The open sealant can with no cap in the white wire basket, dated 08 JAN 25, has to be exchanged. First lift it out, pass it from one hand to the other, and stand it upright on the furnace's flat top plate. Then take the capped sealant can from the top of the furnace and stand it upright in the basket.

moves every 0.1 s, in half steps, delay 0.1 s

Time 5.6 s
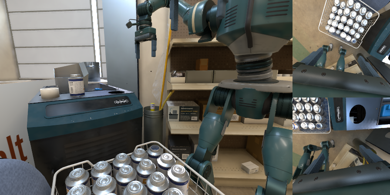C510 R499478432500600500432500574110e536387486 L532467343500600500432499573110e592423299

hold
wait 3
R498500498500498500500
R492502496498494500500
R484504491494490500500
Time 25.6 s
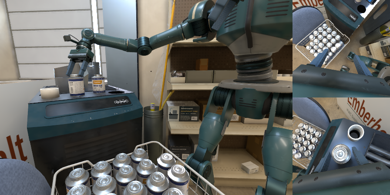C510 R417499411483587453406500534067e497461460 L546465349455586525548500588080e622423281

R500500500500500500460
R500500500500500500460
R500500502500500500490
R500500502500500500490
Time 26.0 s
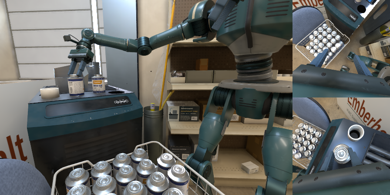C510 R417499411483587453406500534044e497461460 L546465349455586525548500588080e622423281

R500500502500500500490
R500500500
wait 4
R500488500
R500474500
R498456500
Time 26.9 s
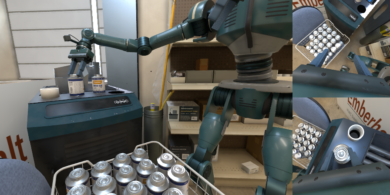C510 R417499411483587453406500534044e497460460 L546465349455586525548500588080e622423281

R500448500
R500454500
R500466500
R500482500
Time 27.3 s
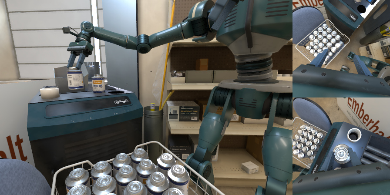C510 R417490411483587454406500534044e496457460 L546465349455586525548500588080e622423281

hold
hold
R513498489498502500500
R529500475498506500500
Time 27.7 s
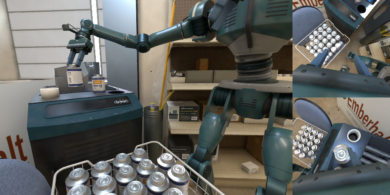C510 R416488411483587453406500534044e496457459 L546465349455586525548500588080e622423281

R548502460500508500500
R563502451500510500500e518508541
R573504440498512500500e518506539
R579504436498512500500e515506529
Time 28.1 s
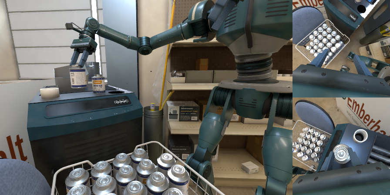C510 R425488403480587455408499540044e499459466 L546465349455586525548500588080e622423281

R582504432498512500500e511508517
R581504434498512500500e506508506
R583506434498514498500e502512496
R581508436498514498500
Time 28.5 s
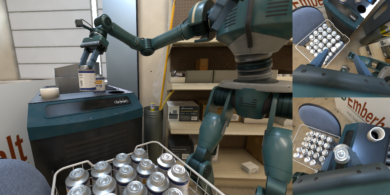C510 R442490389475587457412499548044e501461470 L546465349455586525548500588080e622423281

R583512438498514500500
R585518444498514500500
R586528452498516500500
R588538460498518498500
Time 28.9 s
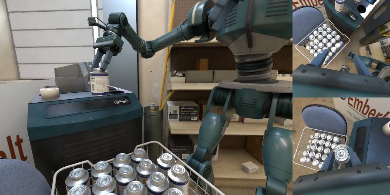C510 R459493377471586459418499558044e501465467 L546465349455586525548500588080e622423281

R585548472498518498500
R583556484500520498500
R578564494500520498500
R574570502500520498500
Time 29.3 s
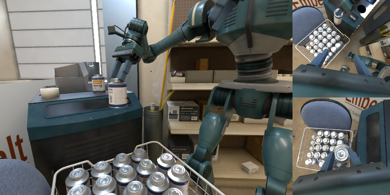C510 R476504370465587464427500569044e503473463 L546465349455586525548500588080e622423281

R572574510498518498500
R569576513500520498500
R567576515500520500500
R567576515500520500500e534542498
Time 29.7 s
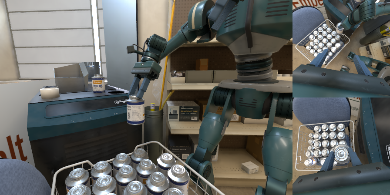C510 R491519372461587469438500579044e509482463 L546465349455586525548500588080e622423281

R561568515500516498500e532536500
R551558513500514498500e532534498
R540544508500512500500e526528497
R528528505500508500500
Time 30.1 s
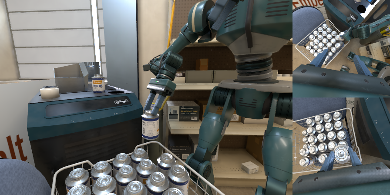C510 R504535374457587475449500586044e517491463 L546465349455586525548500588080e622423281

R514514503
R506504502
hold
hold
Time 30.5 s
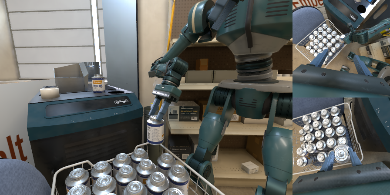C510 R507539375457587476452500588044e519493463 L546465349455586525548500588080e622423281

R500512504
R502528506
R504546508500502502500
R504556506
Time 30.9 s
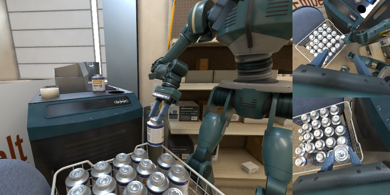C510 R507542376456587476452500588044e520493463 L546465349455586525548500588080e622423281

R502568504500500500500
R502574502
R502574500e514514493
R502570502
